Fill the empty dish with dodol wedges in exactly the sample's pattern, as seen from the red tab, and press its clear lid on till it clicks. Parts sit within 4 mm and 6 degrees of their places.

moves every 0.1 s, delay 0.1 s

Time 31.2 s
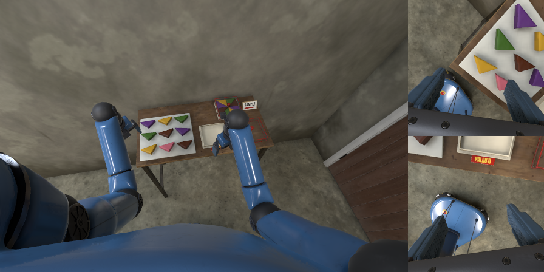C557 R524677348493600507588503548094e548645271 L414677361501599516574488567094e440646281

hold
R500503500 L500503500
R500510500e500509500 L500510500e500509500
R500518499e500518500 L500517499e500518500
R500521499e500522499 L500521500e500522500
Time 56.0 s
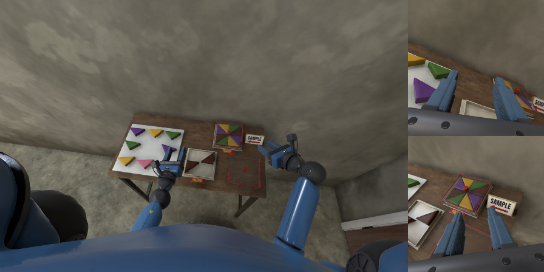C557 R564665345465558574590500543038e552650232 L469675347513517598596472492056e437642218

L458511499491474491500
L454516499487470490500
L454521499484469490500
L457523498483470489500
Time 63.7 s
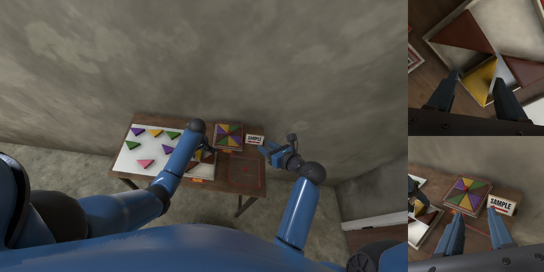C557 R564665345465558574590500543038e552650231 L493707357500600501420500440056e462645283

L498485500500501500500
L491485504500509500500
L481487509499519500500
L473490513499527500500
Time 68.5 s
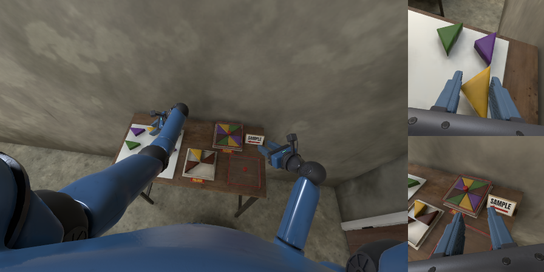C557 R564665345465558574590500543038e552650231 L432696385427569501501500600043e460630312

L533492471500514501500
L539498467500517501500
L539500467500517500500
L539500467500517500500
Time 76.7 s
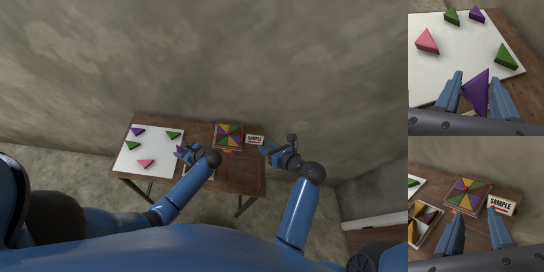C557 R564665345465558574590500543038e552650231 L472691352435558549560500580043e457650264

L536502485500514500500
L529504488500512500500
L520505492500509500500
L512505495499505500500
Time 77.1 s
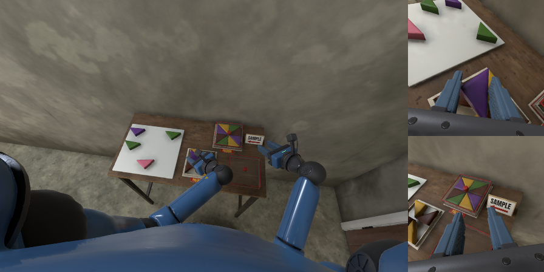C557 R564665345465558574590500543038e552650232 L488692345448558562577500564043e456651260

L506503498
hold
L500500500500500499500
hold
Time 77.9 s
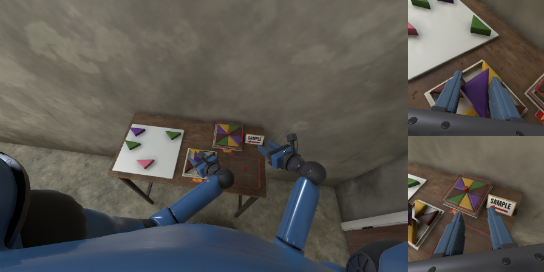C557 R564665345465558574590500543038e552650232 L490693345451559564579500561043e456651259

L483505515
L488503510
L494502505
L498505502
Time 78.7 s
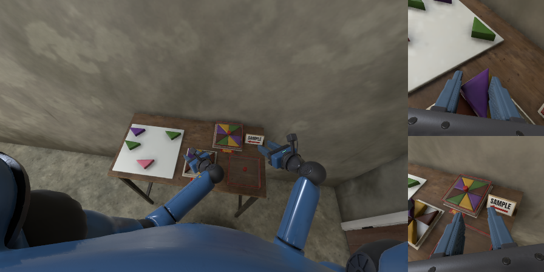C557 R564665345465558574590500543038e552650231 L483699352451558565580500560043e454651259

L500503500501500500513
hold
L500500500500500500500
hold
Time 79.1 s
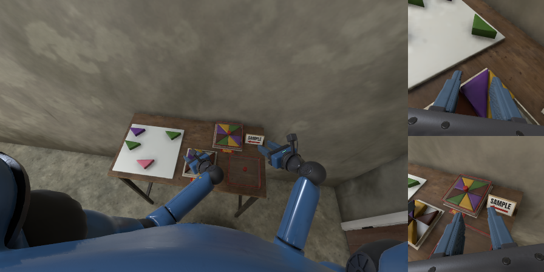C557 R564665345465558574590500543038e552650231 L483701352451558565580499560053e455651259

hold
hold
L497494501499499499500
L493488503498498498500
L484489508495495497500
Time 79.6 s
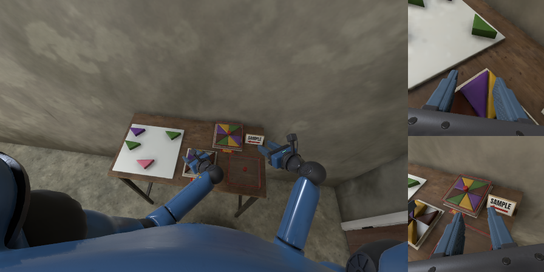C557 R564665345465558574590500543038e552650231 L482700352451559565580499561056e455651259

L475493512493492495500
L468494516492490492500
L463495518491489491500
L461496519490488490500
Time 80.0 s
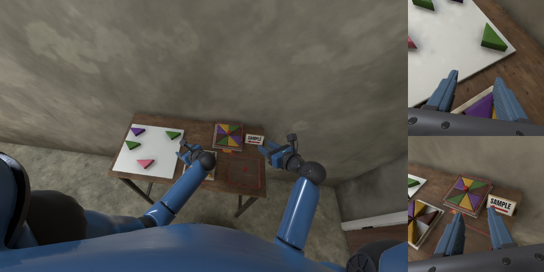C557 R564665345465558574590500543038e552650232 L472697357450568553572499569056e454650262

L461497518490487489500
L462497519491488489500
L462498519492488489500
L461499519493488489500
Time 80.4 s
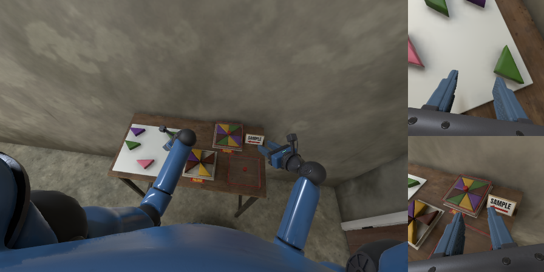C557 R564665345465558574590500543038e552650231 L455695366455583533558499581056e455649271

L461499519493488489500
L461499518493488488500
L461500518494488487500
L461501519495488487500
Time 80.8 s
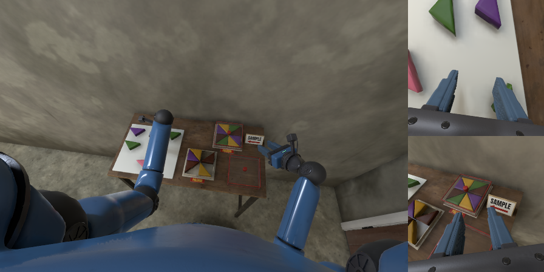C557 R564665345465558574590500543038e552650231 L437695374467593516542500591056e451646285

L462501519496487487500
L462501519496487487500
L462502518497488487500
L467503516498490489500
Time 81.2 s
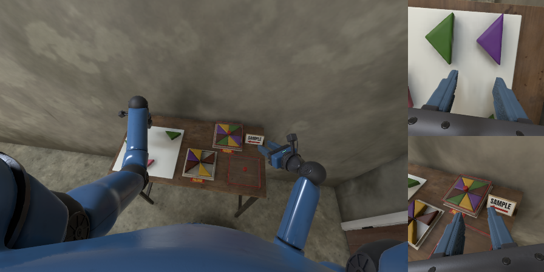C557 R564665345465558574590500543038e552650231 L420696382485599504524500597056e442638301

L473504513499492491500
L482505509499495494500
L489505505500497496500
hold
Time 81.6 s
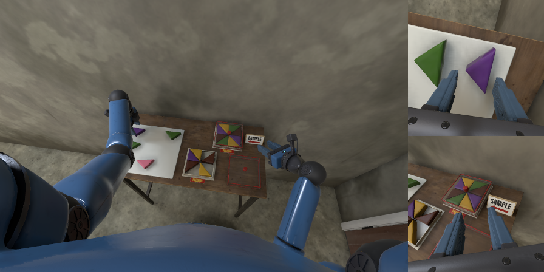C557 R564665345465558574590500543038e552650231 L408698388499600500511500599056e432627313

L499500500500499500500
hold
hold
L501506500
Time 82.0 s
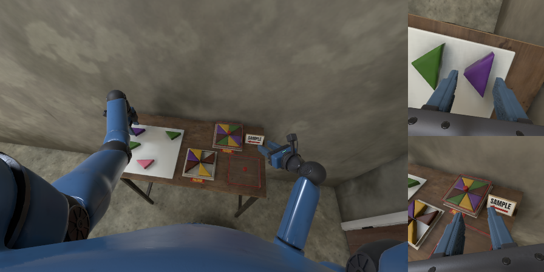C557 R564665345465558574590500543038e552650231 L407699389500600500510500600056e430626314

L501511500
L501512500
L500510500500500501497
L500506500
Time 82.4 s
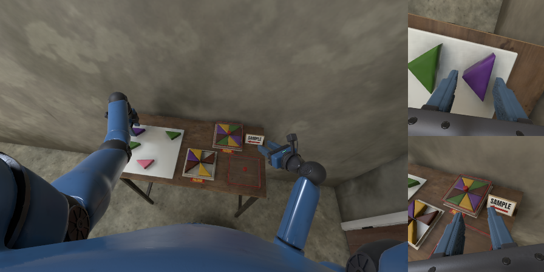C557 R564665345465558574590500543038e552650231 L407703389500600500510500600056e430625315

L500502500501500500496
L500500500
L500500500500500500497
hold
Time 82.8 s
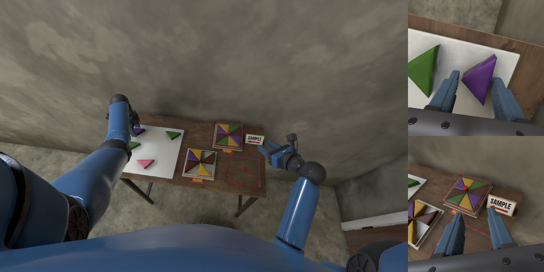C557 R564665345465558574590500543038e552650231 L407705389500600500510500600052e430625315

L500500500500500500497
hold
L500499500500500500497
hold
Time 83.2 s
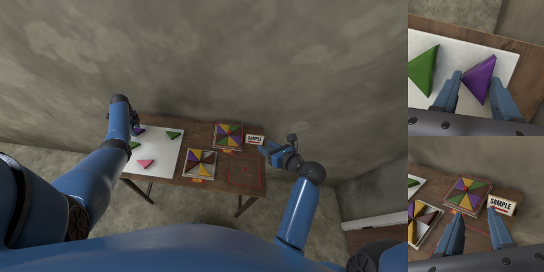C557 R564665345465558574590500543038e552650231 L407705389500600500510500600046e430625315

L500499500500500500497
hold
hold
hold
L500491499
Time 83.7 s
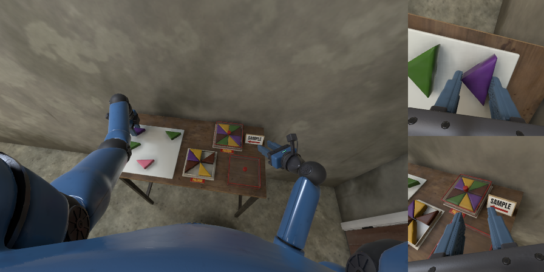C557 R564665345465558574590500543038e552650231 L407705389500600500510500600043e430625315

L501484499500499500500
L508482496500495500500
L518482491500489500500
L530487484500481500500
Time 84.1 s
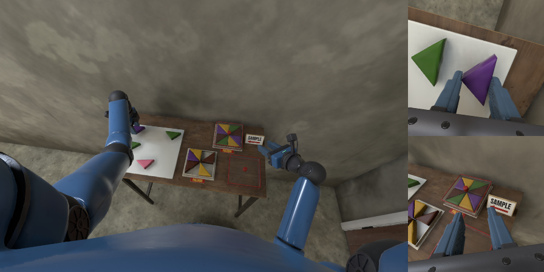C557 R564665345465558574590500543038e552650231 L409698388500600500504500600043e432628312

L540493480500474500500
L544496477500471499500
L544497477500471499500
L544499477499471499500
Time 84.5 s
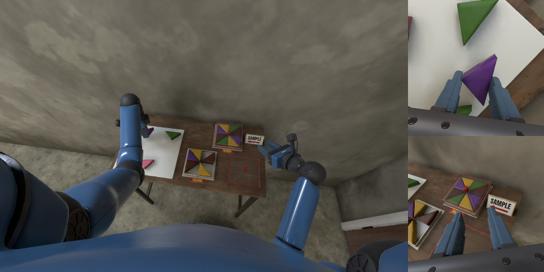C557 R564665345465558574590500543038e552650231 L427695379500600501465499594043e440637301

L544499478499471499500
L544499478500471500500
L544499478500471500500
L544499477499470499500
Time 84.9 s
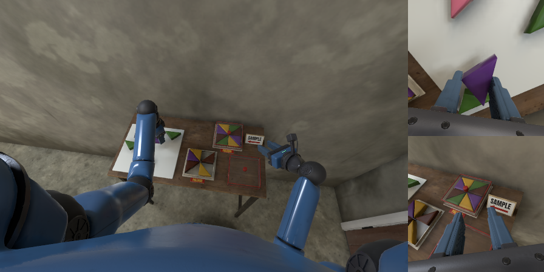C557 R564665345465558574590500543038e552650231 L446694369500600501428499570043e448643290

L544499477500470499500
L544500478500471500500
L544500478500471500500
L544500478500470499500
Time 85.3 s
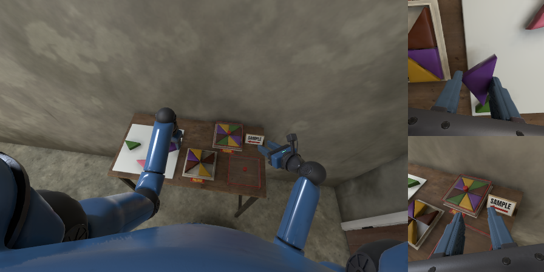C557 R564665345465558574590500543038e552650231 L466694359499600501405499531043e453647282

L543501478500471499500
L543501478499471499500
L544501477499470499500
L544502478500470500500
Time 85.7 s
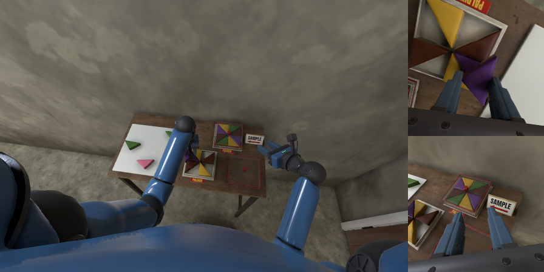C557 R564665345465558574591500543038e552650231 L485695349500600500401500487043e457648276

L543502479500472500500
L537502481500475499500
L530503485500480499500
L520504490500486499500
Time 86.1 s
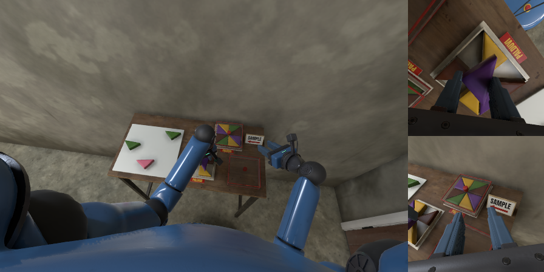C557 R564665345465558574591500543038e552650231 L503696340499600500414500449043e461648273

L512503494500491499500
L506502497
hold
hold
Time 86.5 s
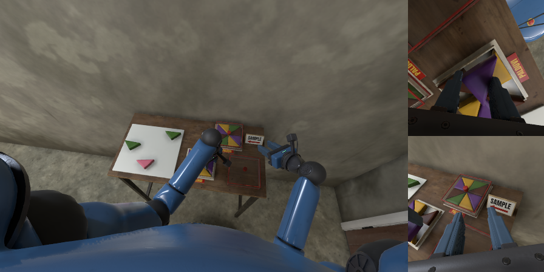C557 R564665345465558574590500543038e552650231 L508697338500600500420500440043e462648273

hold
L499503500
L499506501499499500500
L499509501
L500510501
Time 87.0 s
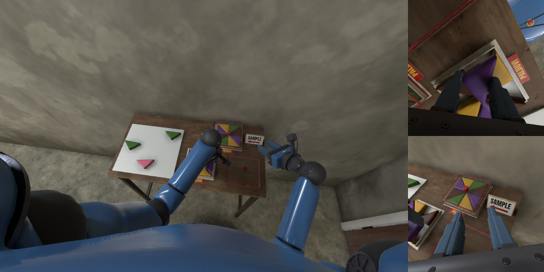C557 R564665345465558574590500543038e552650231 L508699339500600499421500439043e462648273

L500511499
L500510499
L500507499
L500503499501500500513
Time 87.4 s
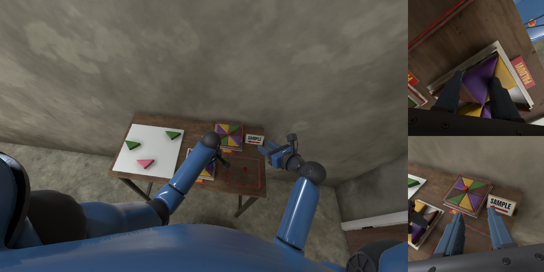C557 R564665345465558574590500543038e552650231 L507704338500600499421500439043e462648273

hold
L501500500500500500500
hold
hold
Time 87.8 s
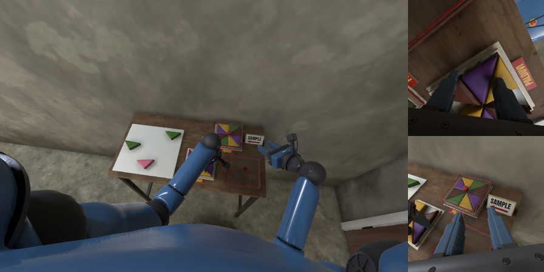C557 R564665345465558574590500543038e552650231 L508704338500600500421500439056e462648273

hold
L498494502500503500500
L495488504500506500500
L489488509500513500500
L483492514500522500500
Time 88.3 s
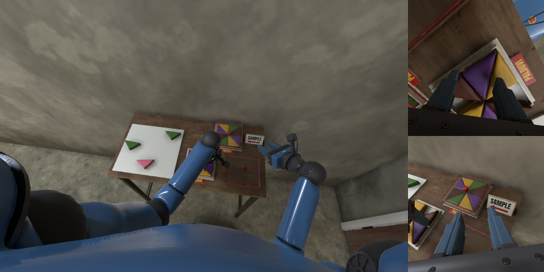C557 R564665345465558574590500543038e552650231 L507702339500600500418500443056e462648273

L479493519500529500500
L476494522500533500500
L474495523500534500500
L474496523500535501500
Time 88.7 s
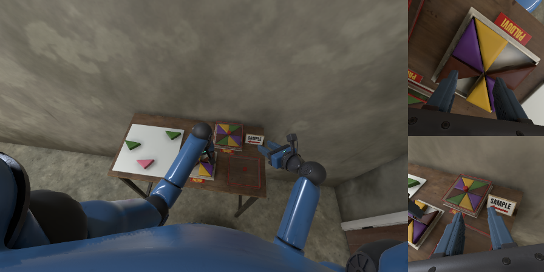C557 R564665345465558574590500543038e552650231 L498699347500600500402500481056e461647277

L474497523500535501500
L474497523500535500500
L474497523500536500500
L474497523501536500500
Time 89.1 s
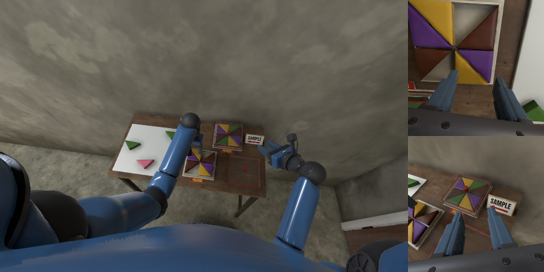C557 R564665345465558574590500543038e552650231 L486697357500600499406500533056e459646283

L474498523501535500500
L474499523500535501500
L474499523500535501500
L474499523501535500500
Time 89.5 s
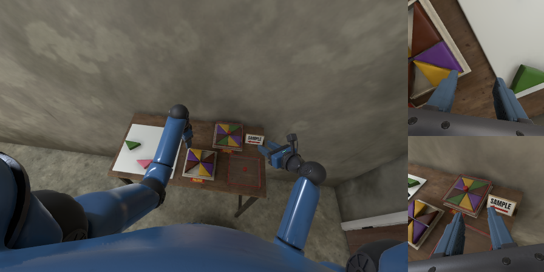C557 R564665345465558574590500543038e552650231 L475696368500600500436500577056e457643290

L474500523501535500500
L475501522500534500500
L478502519500530500500
L483503516500525500500
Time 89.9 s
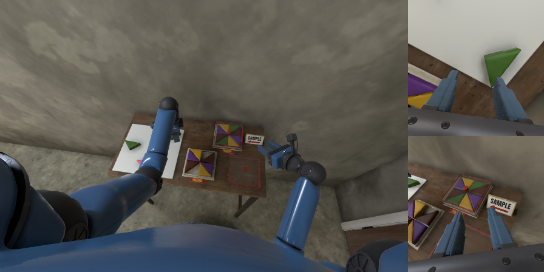C557 R564665345465558574590500543038e552650231 L463697378500600500484500599056e454639298

L488504511501517501500
L493505506501510501500
L497503503
L499500501500501500500
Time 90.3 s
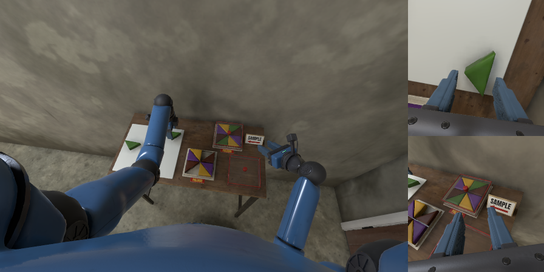C557 R564665345465558574590500543038e552650231 L457699383500600500512500599056e452637303

hold
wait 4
L500500499
hold
hold
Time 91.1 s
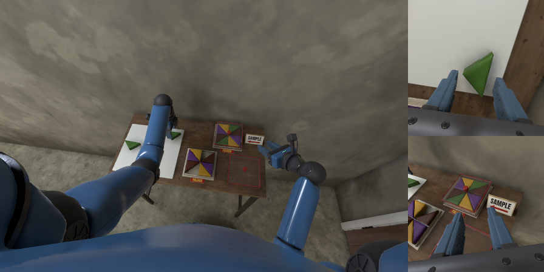C557 R564665345465558574590500543038e552650231 L457699383500600500513500599056e452637303

hold
L501506500
L502511500
L501512500
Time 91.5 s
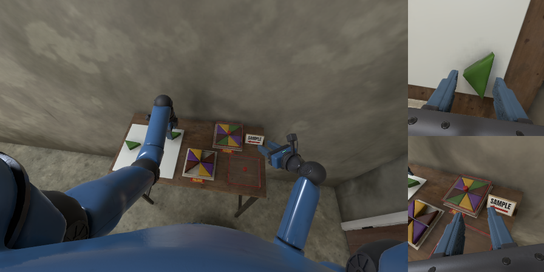C557 R564665345465558574590500543038e552650231 L457701383500600500513500599056e452637303

L500510500500501500497
L500506499
L500502500
L500501500500500500497
